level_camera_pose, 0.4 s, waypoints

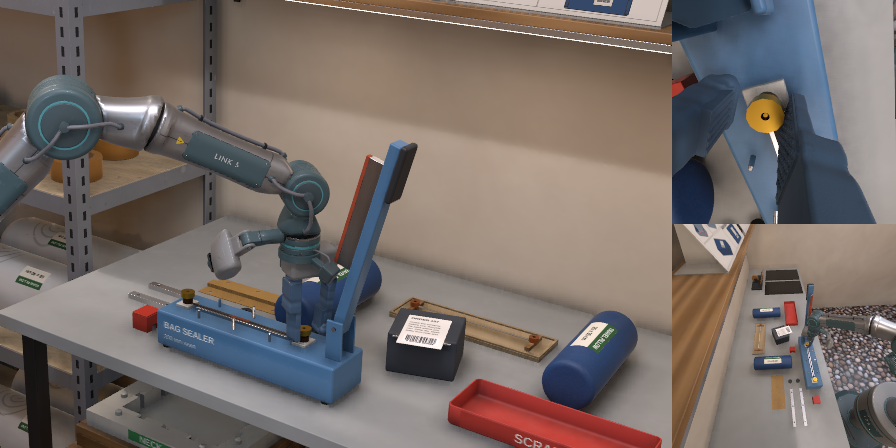R -31 759 1556, 0 100 0, -90 0 -44, 32. Base. Camera 854, 1 34 94, 100 -4 0
R492690639500600500410500456032 B500500500

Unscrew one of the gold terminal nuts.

R491690642500600500404500527032
